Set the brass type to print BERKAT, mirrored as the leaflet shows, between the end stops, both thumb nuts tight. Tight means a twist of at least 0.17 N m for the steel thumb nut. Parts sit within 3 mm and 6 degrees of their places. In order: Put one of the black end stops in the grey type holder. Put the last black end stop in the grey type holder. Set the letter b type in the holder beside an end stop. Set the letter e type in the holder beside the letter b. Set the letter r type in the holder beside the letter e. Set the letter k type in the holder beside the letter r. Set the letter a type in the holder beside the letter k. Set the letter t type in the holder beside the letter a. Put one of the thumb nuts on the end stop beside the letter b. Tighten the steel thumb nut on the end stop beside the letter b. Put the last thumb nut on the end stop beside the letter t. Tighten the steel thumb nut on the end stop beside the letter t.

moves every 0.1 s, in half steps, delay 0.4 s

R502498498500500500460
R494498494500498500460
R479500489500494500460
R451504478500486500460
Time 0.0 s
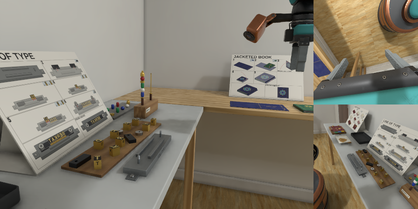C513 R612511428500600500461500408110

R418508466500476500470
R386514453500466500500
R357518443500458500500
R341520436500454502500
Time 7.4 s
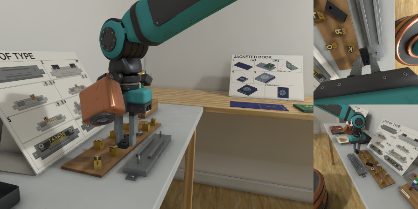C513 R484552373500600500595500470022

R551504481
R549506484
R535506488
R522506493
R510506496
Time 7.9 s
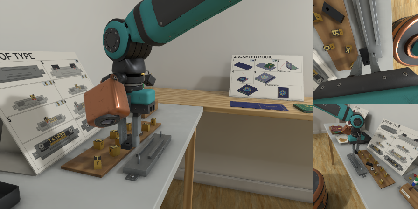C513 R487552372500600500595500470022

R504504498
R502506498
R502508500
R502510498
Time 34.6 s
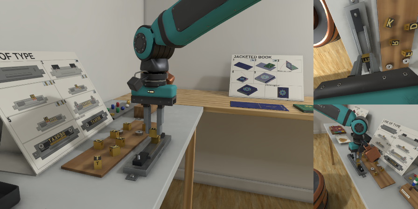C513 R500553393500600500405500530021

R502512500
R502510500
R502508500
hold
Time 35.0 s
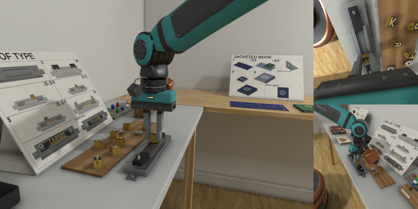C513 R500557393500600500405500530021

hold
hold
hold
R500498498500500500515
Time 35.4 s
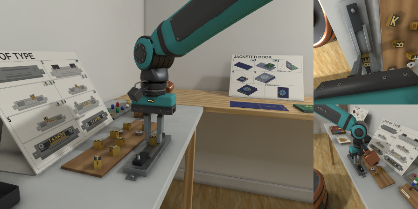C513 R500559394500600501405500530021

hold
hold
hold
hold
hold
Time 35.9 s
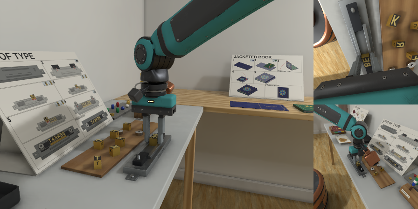C513 R500559394500600501405500530036

R502488498
R500476496
R480462499500504502500
R456452500500510502500
R422458506500516500500
R400468507500522500500
R394482507500522500500
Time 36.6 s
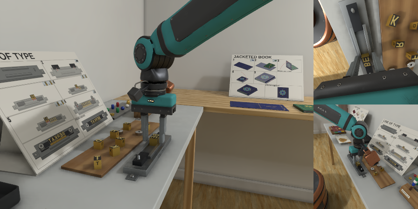C513 R500558394501600500405500530036

R404494507500520500500
R430502503500514500500
R456508502500510502500
R478508499
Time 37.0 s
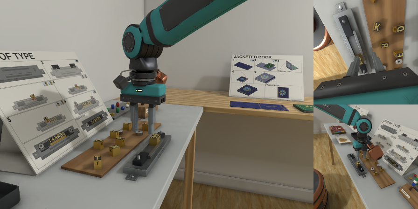C513 R490552394500600501407500537036

hold
hold
hold
hold
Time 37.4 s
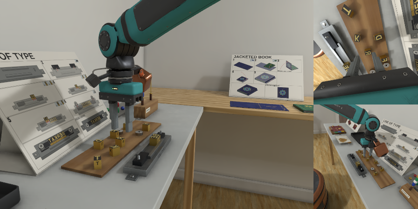C513 R477552396501600500411500545036

R502512500
R500526502
R500538502
R500540500
R502534498
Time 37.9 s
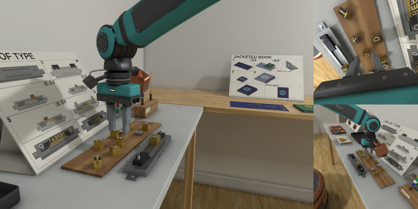C513 R476552396500600500411500546036

R502524498
R500512498500500500500
hold
R500500498
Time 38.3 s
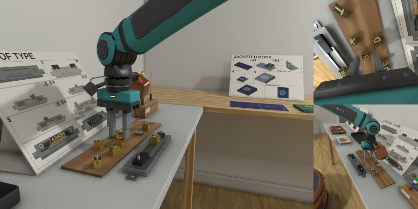C513 R476557396500600500411500546036

R502498498500500500464
hold
hold
hold
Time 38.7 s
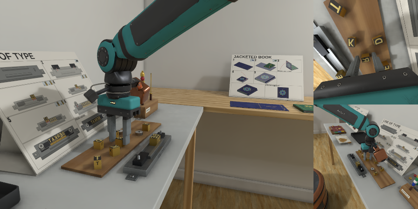C513 R476561396500600500411500546036

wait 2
R500486498
R502472498
R510446496500498500500
R526428491500494500500
R563434479500486500500
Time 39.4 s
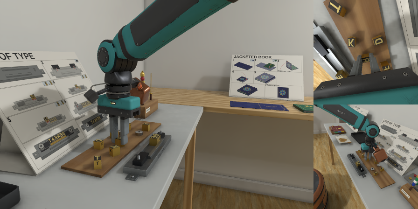C513 R476561396500600500411500546021

R597454469500478500500
R612480465500476500500
R605496467500478500500
R577508476500484500500
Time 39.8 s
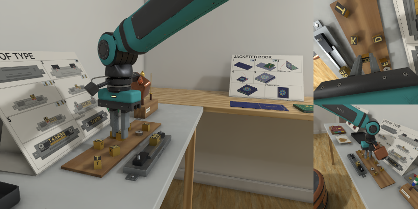C513 R477555396500600500411500546021

R549512484500488498500
R526510491
hold
hold
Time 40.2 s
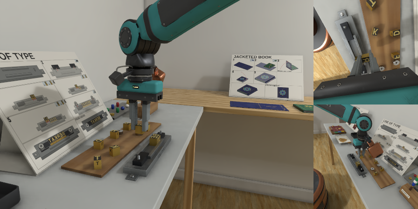C513 R492550391499600500406499535021

hold
hold
R502502498
R502508498502500500500
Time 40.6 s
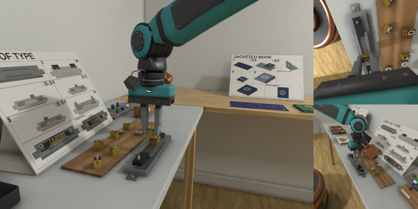C513 R498552389500600500405500530021

R502518498
R502522498
R502522498
R502518500
R502514500
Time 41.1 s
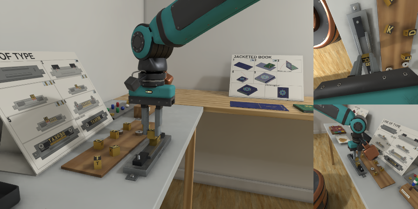C513 R499552389500600500405500530021

R502512500
R502512500
R502510500
hold
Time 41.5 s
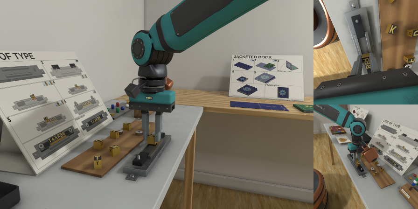C513 R499556389500600500405500530021

R502502498
hold
hold
R502498498500500500515
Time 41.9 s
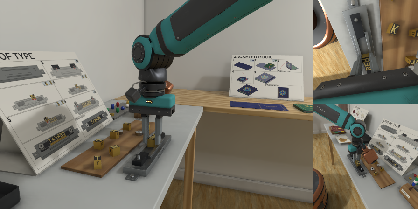C513 R499558390500600500405500530021

hold
hold
R500498498
hold
hold
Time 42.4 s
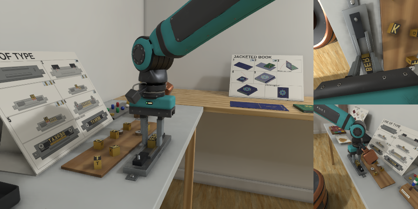C513 R499559390500600501405500530036

R500486498
R498474496500496500500
R484460493500478500500
R465456488500456500500
R441460481500426500500
R425468478500404500500
R417480474500392500500
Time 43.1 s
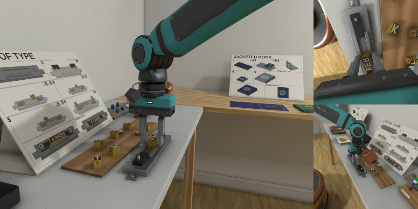C513 R499558390500600500404500530036

R415488474500390500500
R423494474498400502500
R435500479498414502500
R453506484498438502500
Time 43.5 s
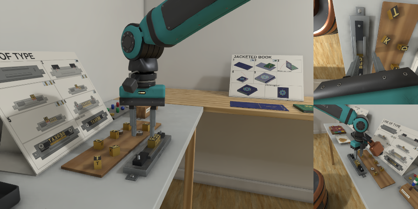C513 R491552388500600501400500497036

R469510489500460502500
R484508493500478502500
hold
hold
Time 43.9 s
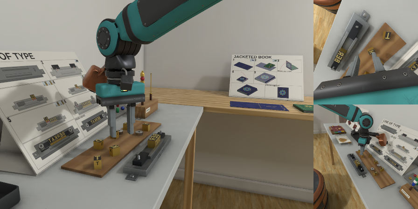C513 R478551384501600500417501444036

R500498498500500500500
hold
hold
R502512498
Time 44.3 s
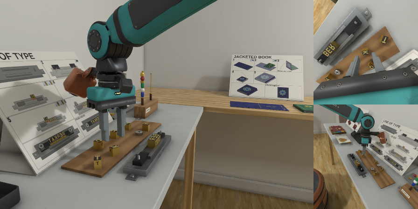C513 R474552383500600500429500429036

R502524500
R502538500
R502540500
R502534498
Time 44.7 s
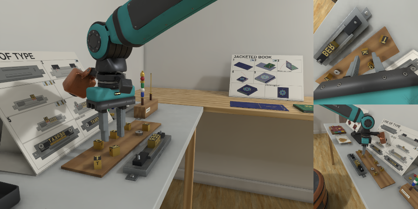C513 R474552383500600500429500429036

R502524498
R502512498
hold
R502500498
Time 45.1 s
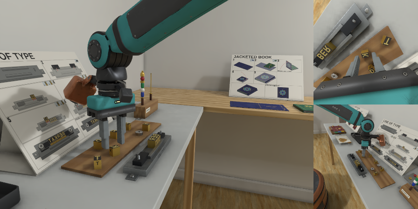C513 R474558383500600500429500429036

R502498498500500500464
hold
hold
hold
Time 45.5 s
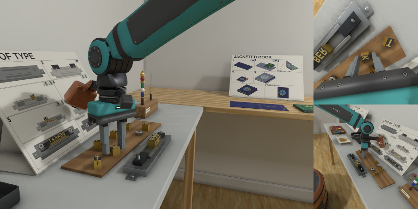C513 R474561383500600500429500429036

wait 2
R500484498
R502468498500498500500
R508446500500484500500
R516432501500464500500
R530440503500428500500
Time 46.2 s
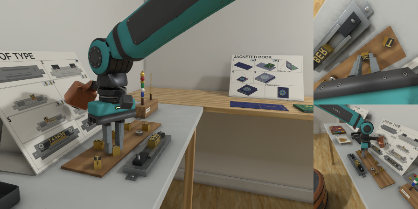C513 R474561383500600500429500429021

R540458504500396500500
R550478504500374500500
R552486503500366500500
R554492503500364500500
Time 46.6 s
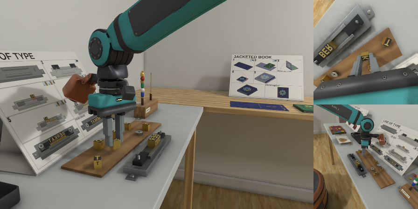C513 R475555383500600500434500425021

R554496505500364500500
R554498505500364500500
R554500505500364498500
R550504504500374498500
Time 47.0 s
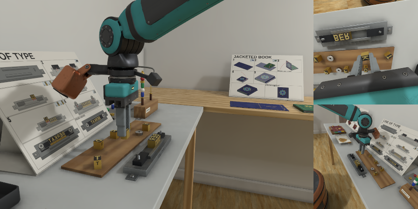C513 R482549384500600501490500401021

R544506504500388498500
R534508502500414498500
R526510501500440498500
R514508499500466498500
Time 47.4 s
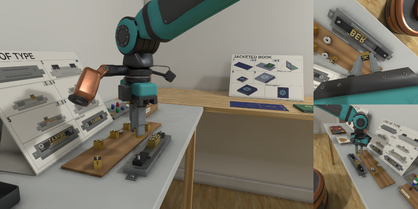C513 R490549385499600500561501421021

hold
hold
hold
hold
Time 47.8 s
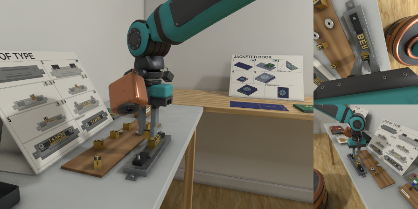C513 R496551385499600500593501463021

R502502498
R502508498500498500500
R502516498
R502522498
R502522500
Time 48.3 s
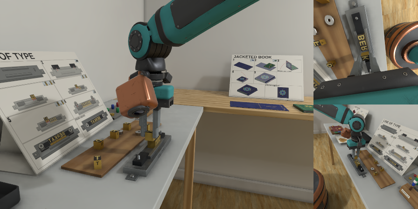C513 R497552385500600500595500470021

R502518500
R502514502
R502512502
R502512502
